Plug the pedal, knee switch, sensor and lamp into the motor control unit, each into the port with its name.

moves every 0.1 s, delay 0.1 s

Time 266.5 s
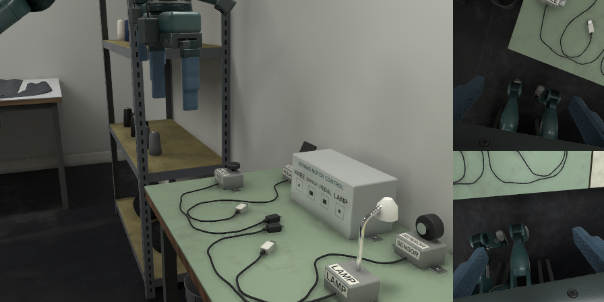C516 R482529412500600499549499413110e447470345 L458521511501600500549500413110e386480528

hold
B501498499
B502495498
B504489495
B506483493
B507478490
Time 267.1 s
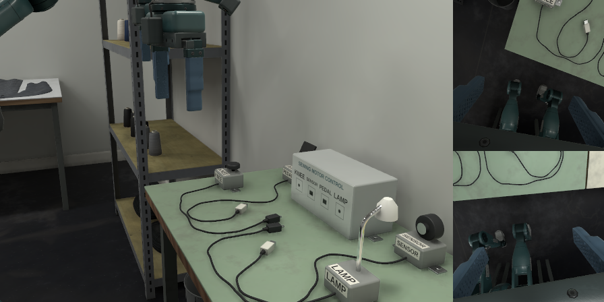C516 R485528409501600499548499413110e449470343 L462521508501600500548500412110e389480527

B509474488
B510470487
B511467486
B512465485
B512464484
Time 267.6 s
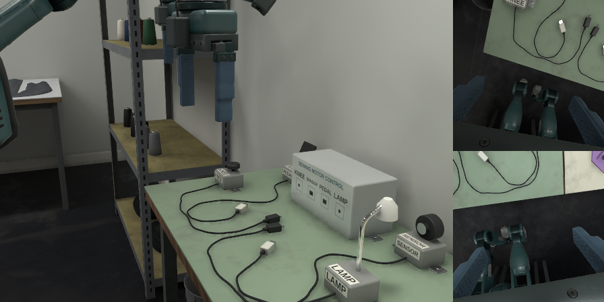C516 R496529392500600499544499410110e456470329 L478521492501600500544500410110e405480515

B512464483
B512464484
B512465485
B511467486
B510471487
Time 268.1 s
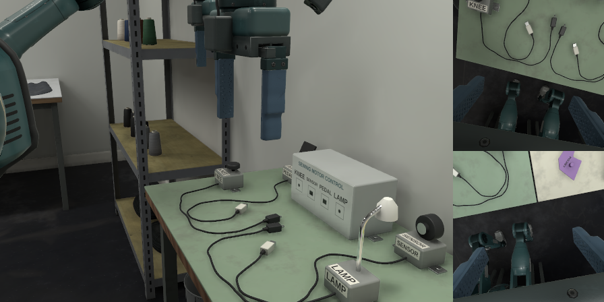C516 R509529370500600499539499408110e466470310 L497521471501600500539500408110e425480498

B509475488
B508479490
B506483492
B504488495
hold
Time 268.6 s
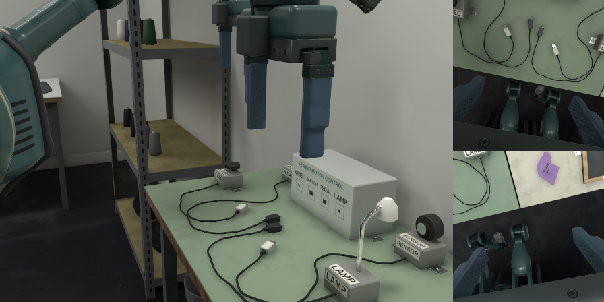C516 R517529356500600500535500406110e471470296 L508521458501600500535500406110e439480487

hold
hold
hold
hold
L498510501501501497500
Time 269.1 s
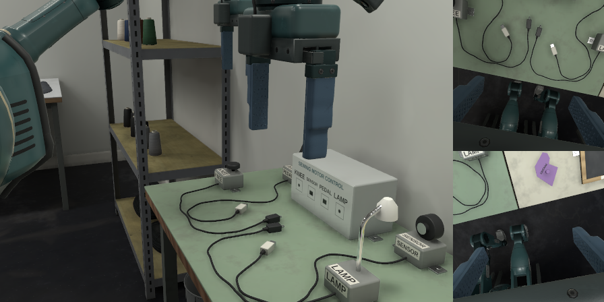C516 R517529356500600499535499406110e472470295 L508521457501600500535500406110e440480486

L496521503502501494500
L494533505503502491500
L492540506504503488500
L491545507504503486500e478510525
L491545507504503486500
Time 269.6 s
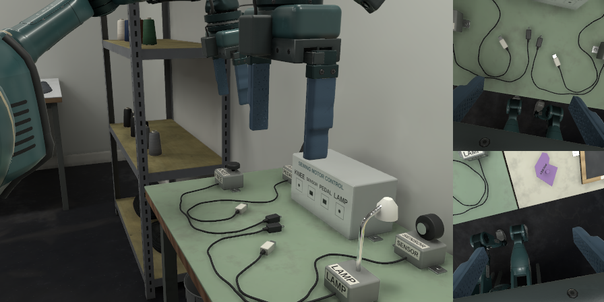C516 R517529356500600499535499406110e472470295 L506537459517598505532500405110e434483494

L491545506504503486500
L491546506504503487500
L491543505504504487500
L492539504504503488500
L493530503503502491500e495511508
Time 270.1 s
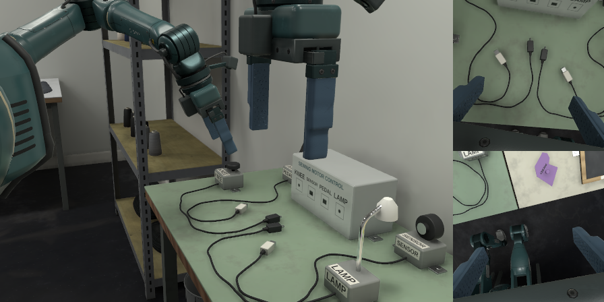C516 R517529356500600499535499406110e472470295 L501561463541590511526500403110e425491505

L496520502502502494500e497507505
L498509501
L499503501
L500500501500500499500
hold
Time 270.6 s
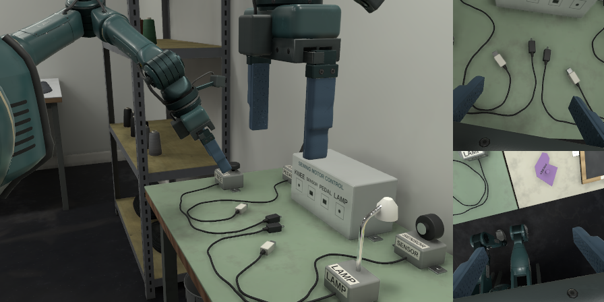C516 R517529356500600499535499406110e472470295 L499568463548587512524500403110e424495507

L500500500500500500500
L501501500500499501460
L502503502500496500460
L503506505500492500460
L505510509500488500460
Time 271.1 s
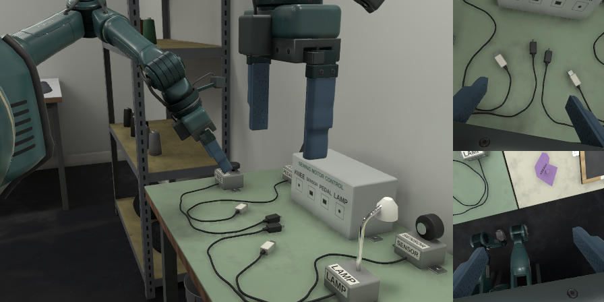C516 R517529356500600499535499406110e472470295 L500569464548587513528500404097e424495507

L507512510501485500460
L507513511501483499460
L507514511500482499460
L506514511500482500500
L506514511500482500500
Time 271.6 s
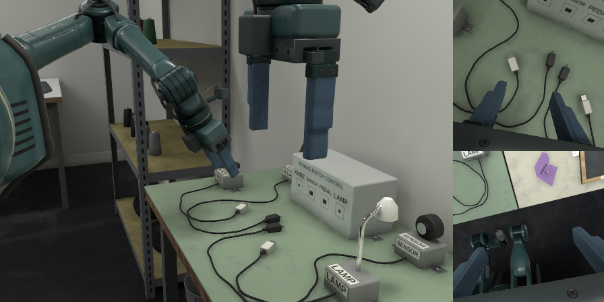C516 R517529356500600499535499406110e472470295 L504576470541586529557500418047e433499503

L507514511500482499500e516505490
L506514511500483499500
L506513510500483500500
L506514510500482500500
L506517509501483500500
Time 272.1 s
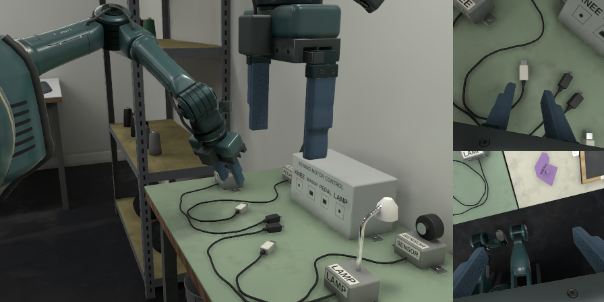C516 R517529356500600499535499406110e472470295 L507583475532586539579499439034e439502500

L505521509501485500500
L503522506500491500500
L501519503500496499500
L500511500
L500504500500500500500
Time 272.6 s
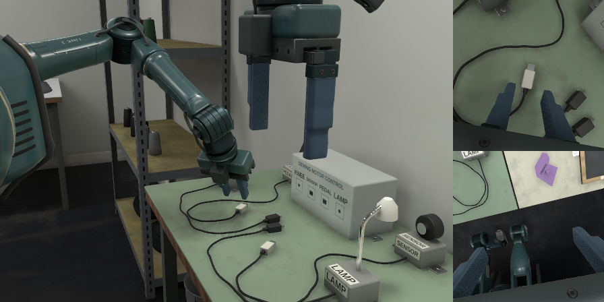C516 R517529356500600499535499406110e472470295 L509594479524586545589499455034e446509496

hold
hold
L502508504500501500500
L504516508500502500500e499513504
L505519510e498520506
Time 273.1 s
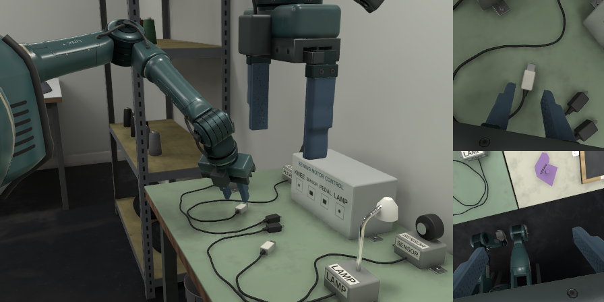C516 R517529356500600499535499406110e472470295 L509596480524586545589499454034e446510496

L505517509499501500500
L504516508
L503513507
L502508504
hold
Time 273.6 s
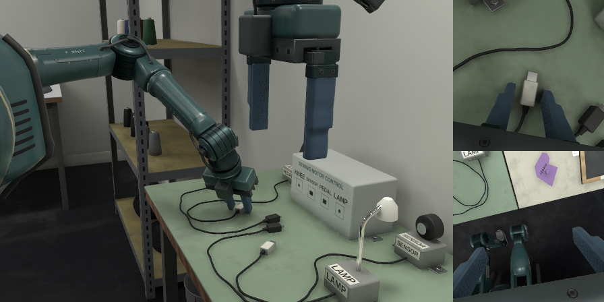C516 R517529356500600499535499406110e472470295 L512605484525586544588499453034e446518497

hold
L500500499500500500466
hold
L500500500
hold
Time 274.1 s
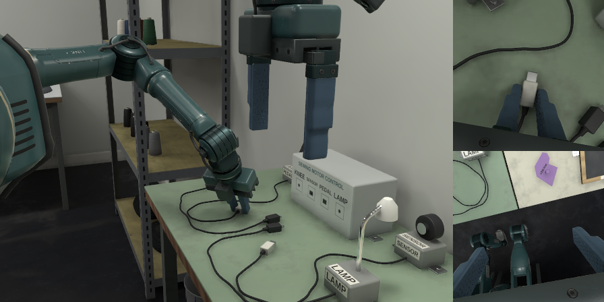C516 R517529356500600499535499406110e472470295 L512605484525586544588499453017e446518497

hold
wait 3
L502488499500501500500
L505478497500503500500
L514478491500509500500
L523487485500515501500
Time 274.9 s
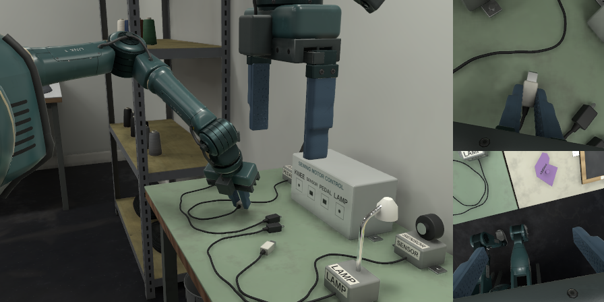C516 R517529356500600499535499406110e472470295 L513600484526586543587499451016e446516498

L529492482500518500500
L530495481500518500500
L529497481500519500500
L529497481500519500500
L529497481500518500500
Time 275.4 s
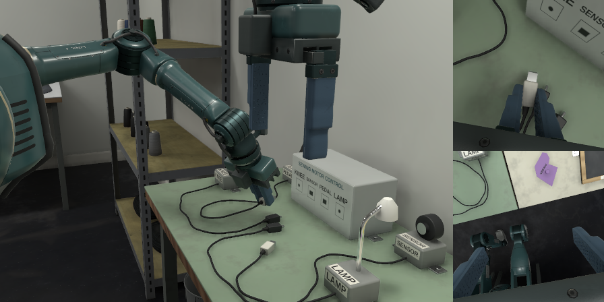C516 R517529356500600499535499406110e472470295 L527595474537587534567500426016e450515493

L529497481500518500500
L527498483499517500500
L526497485499516500500
L524498493500511500500
L520499500500505500500
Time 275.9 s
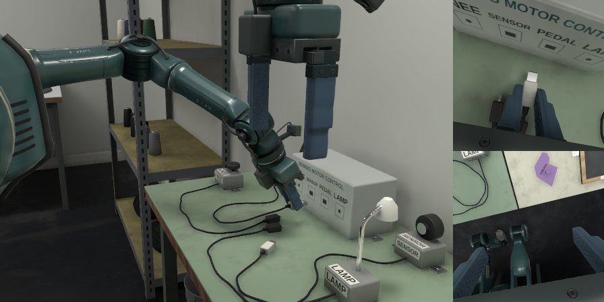C516 R517529356500600499535499406110e472470295 L542594465545587520541500409016e455518486

L512499502
L504500501
hold
hold
L503500502500501499500
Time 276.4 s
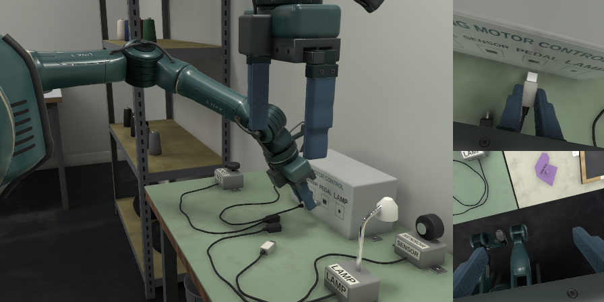C516 R517529356500600499535499406110e472470295 L548594465546587518536500407016e458520483

L506500505
L507500505
L507500503
L507499502
L507499503
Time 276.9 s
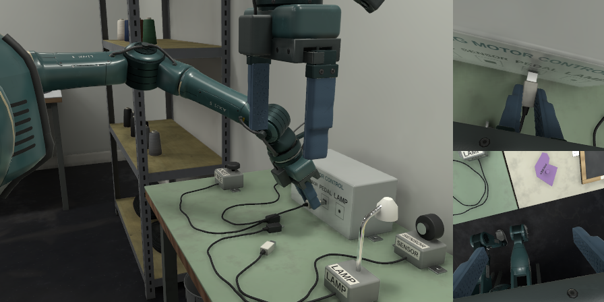C516 R517529356500600499535499406110e472470295 L551594467547586517536499407016e458521482

L507499503501500499500
L508499503
L509499504501500498500
L509499505501500497500
L507498504
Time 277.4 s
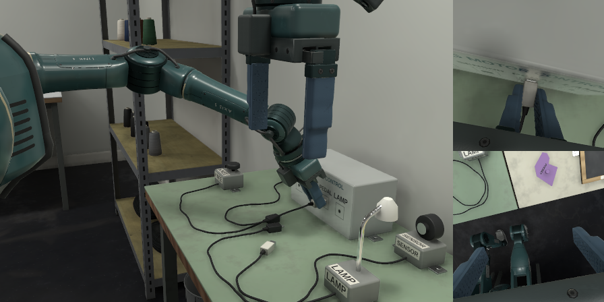C516 R517529356500600499535499406110e472470295 L554594468548586518536500407016e460523479

hold
hold
L502499502500500499500
L499499500500500500500
L498499500500500501500
hold
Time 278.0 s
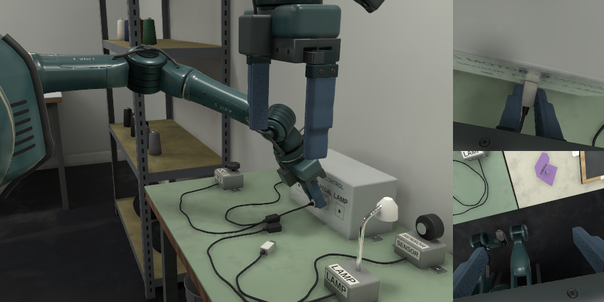C516 R517529356500600499535499406110e472470295 L554594468548586518536500407016e460523480

hold
L500500500
hold
hold
hold
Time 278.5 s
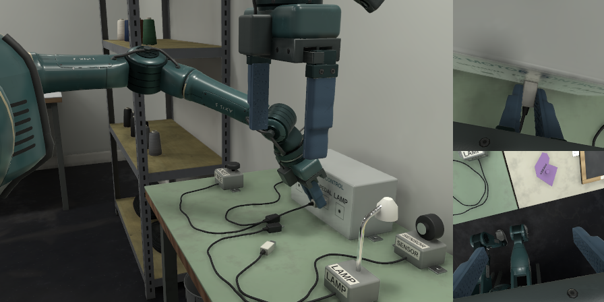C516 R517529356500600499535499406110e472470295 L554594468547586518536500407016e460523479

L499500500500500500518
hold
hold
hold
L500499500
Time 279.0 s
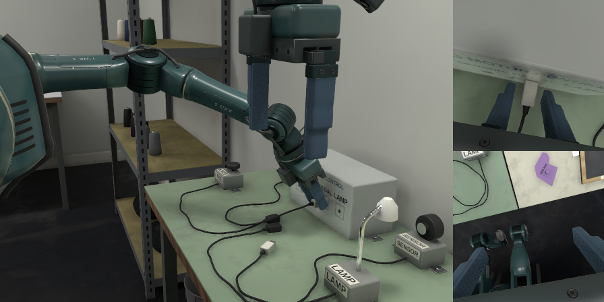C516 R517529356500600499535499406110e472470295 L554594468547586518536500407034e460523480

L496492499
L490484497500500500491
L479482498500498500500
L467486498500497500500
L457492500500496500500
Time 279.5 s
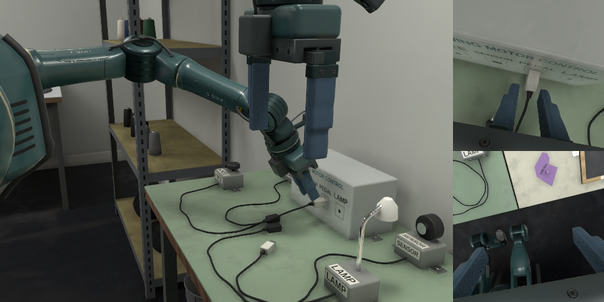C516 R517529356500600499535499406110e472470295 L547588467547586519537500407025e457518484

L453497501500495499500
L454504501500494499500
L459510501500495500500
L473515501500497501500
L487517501500498501500
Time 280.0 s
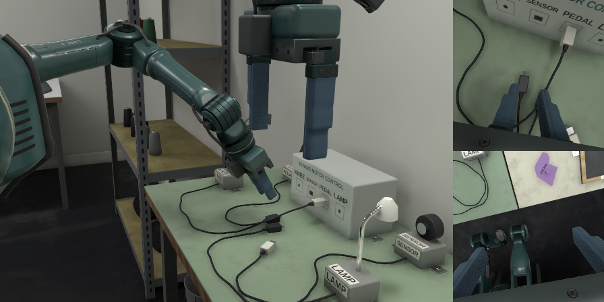C516 R517529356500600499535499406110e472470295 L524589467546586523545499411025e446511497

L496513500
hold
hold
L505508502
L510517505500499499500
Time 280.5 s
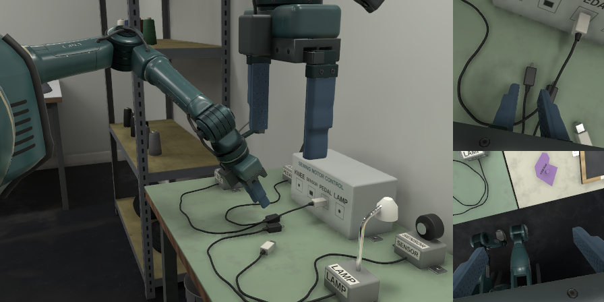C516 R517529356500600499535499406110e472470295 L523593467545586523546500411025e445513497

L512521506
L511520505
L510517504
L508514503
L504508502
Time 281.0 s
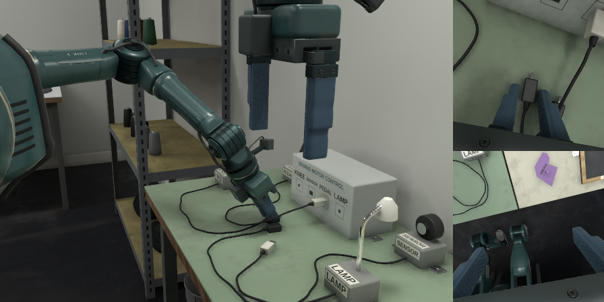C516 R517529356500600499535499406110e472470295 L528603470546586524547499412025e449520495

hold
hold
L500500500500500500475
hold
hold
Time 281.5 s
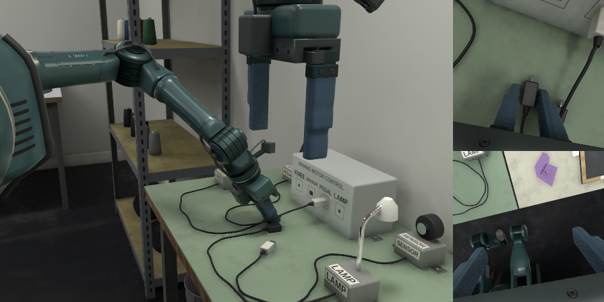C516 R517529356500600499535499406110e472470295 L529605471546586524547499412019e449521494

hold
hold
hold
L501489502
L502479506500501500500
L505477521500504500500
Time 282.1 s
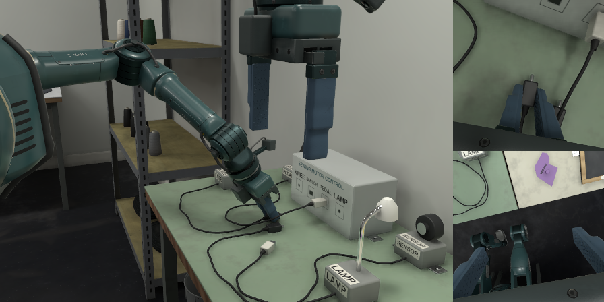C516 R517529356500600499535499406110e472470295 L529601471546586524547499412016e449520494

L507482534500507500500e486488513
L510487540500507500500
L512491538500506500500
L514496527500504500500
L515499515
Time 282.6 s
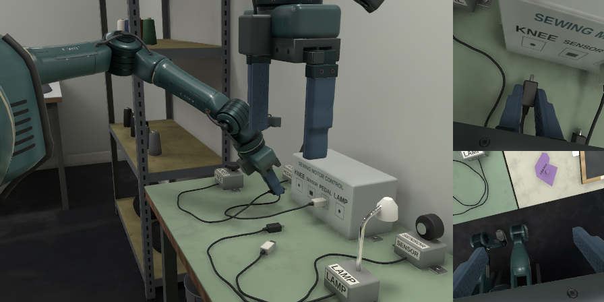C516 R517529356500600499535499406110e472469295 L534594489548586519537499407016e443516500

L510500505
hold
hold
L499500501
L500500501
L503500501
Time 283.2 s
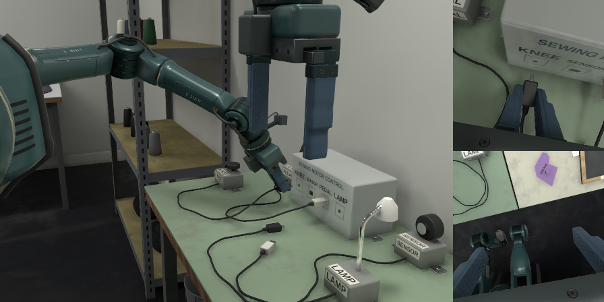C516 R517529356500600499535499406110e472469295 L538594491548586518536499407016e444517499

L507499502500501500500
L508499503
L508500502
L507500502
L507500503
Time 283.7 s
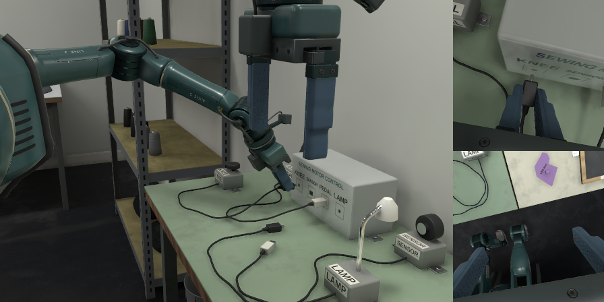C516 R517529356500600499535499406110e472469295 L541593492548586518535499406016e446519498

L507500503
L508499503501500499500
L509498505502499497500
L509498505
L508498505
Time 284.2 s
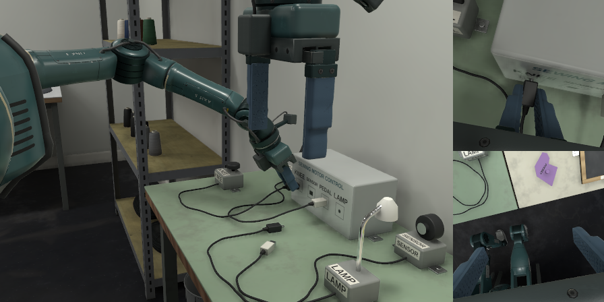C516 R516529356500600499535499406110e472469295 L543594493549585518536500407016e448520496

hold
hold
hold
L502498502500500499500
L499499500500500500500
L498499500
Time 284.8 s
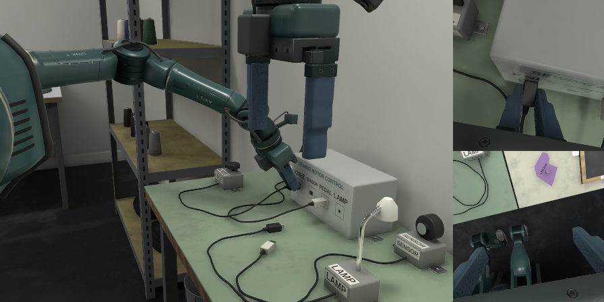C516 R517529356500600499535499406110e472469295 L544594493548586518536500407016e448520495

hold
hold
L500499500
hold
hold
hold
L500500500
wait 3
L500500500500500500518
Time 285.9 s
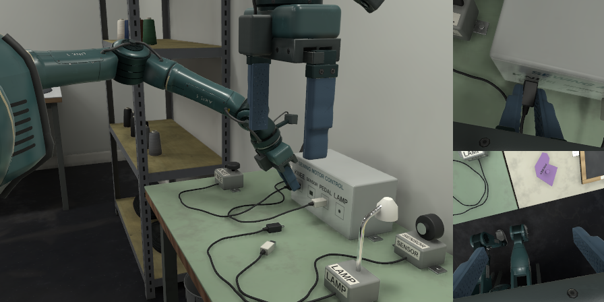C516 R517529356500600499535499406110e472469295 L544594493549585519536500407016e448520495

hold
hold
hold
hold
L496493499
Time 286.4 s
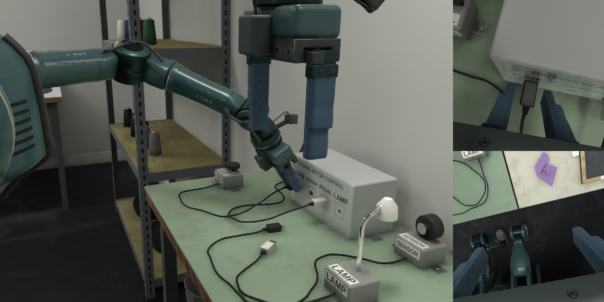C516 R517529356500600499535499406110e472469295 L544594493549585519536500407034e448520495

L491483497
L487480486500497500500
L484485471500492500500
L483492460500488500500
L483496454500486500500
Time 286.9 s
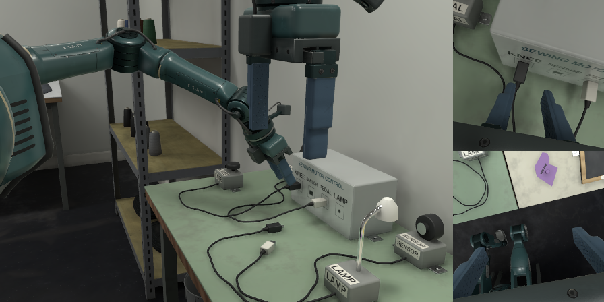C516 R517529356500600499535499406110e472469295 L538586485547585522543500410034e446514497

L483499452499485500500
L484501452499485500500
L484501452500485501500
L483500452500485501500
L483500451499485500500
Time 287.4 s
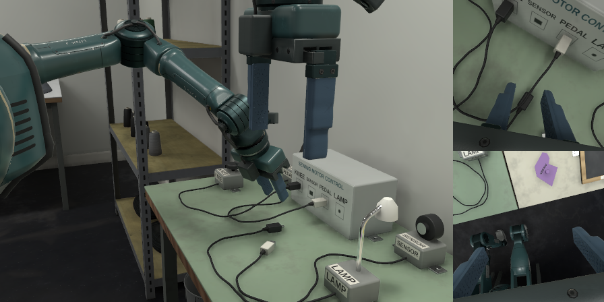C516 R517529356500600499535499406110e472469295 L529586459539586534566500425034e454510487

L483500452499485500500
L483503453500486500500e518500464
L485508457500487500500
L489513469500490500500
L494517484
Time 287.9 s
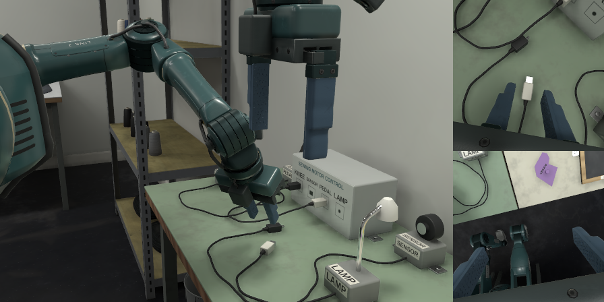C516 R517529356500600499535499406110e472469295 L520589434529586542583499445034e464512467

L499514495
L500507499499499500500
hold
L500500500500500500500
hold
L501505502
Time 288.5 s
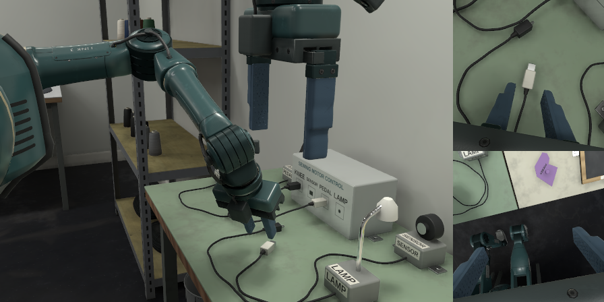C516 R517529356500600499535499406110e472469295 L519593432528586543585499447034e465514465

L504514505
L506520508
L506520509
L505518508
L505516508
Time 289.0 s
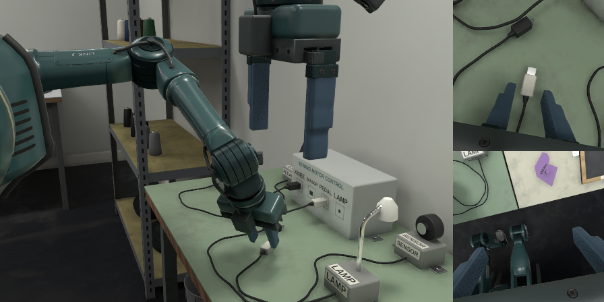C516 R517529356500600499535499406110e472469295 L521600435528586543584499446034e466519465

L503511505
hold
hold
L500500500500500500466
hold
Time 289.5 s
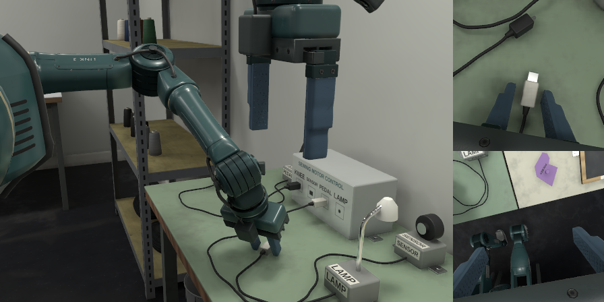C516 R517529356500600499535499406110e472469295 L523605437528586543584499446034e466522465

hold
hold
hold
hold
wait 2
L500489500
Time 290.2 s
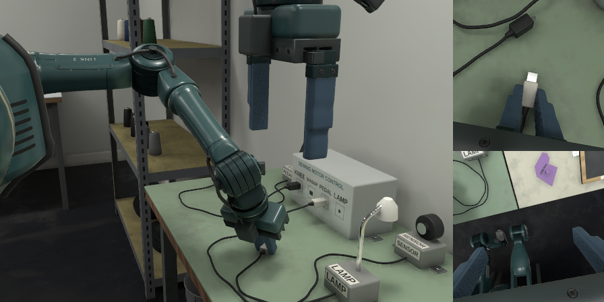C516 R517529356500600499535499406110e472469295 L523605437528586543584499446016e466522465

L501476501
L502464505500502500500
L504461510500505501500
L508472522500510501500
L512488533500515500500
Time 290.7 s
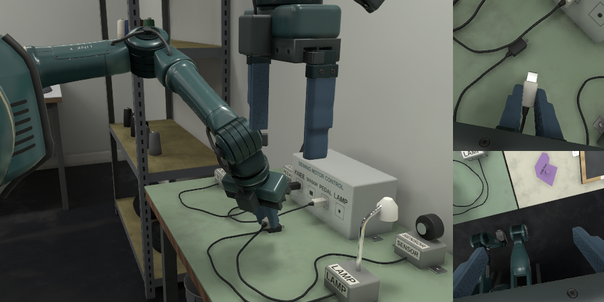C516 R517529356500600499535499406110e472469295 L524590440530586541581499442016e464513469

L514498539500518500500
L515500538500518500500
L515500538500518500500
L514501538500518500500
L514500538500517500500
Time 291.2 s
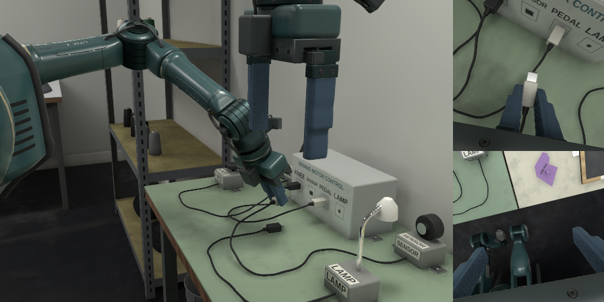C516 R517529356500600499535499406110e472470295 L531588461542586529558500419016e455511485

L514501536500517500500
L515504530500514501500
L516509525500510500500
L516512515500506500500
L513513508
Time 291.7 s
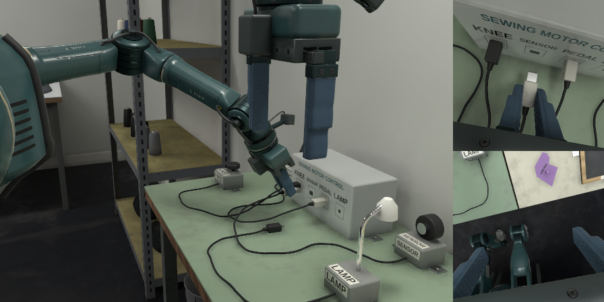C516 R517529356500600499535499406110e472469295 L540591477547586518537500407016e449515494

L508508503
hold
hold
hold
L504500501
L507500502
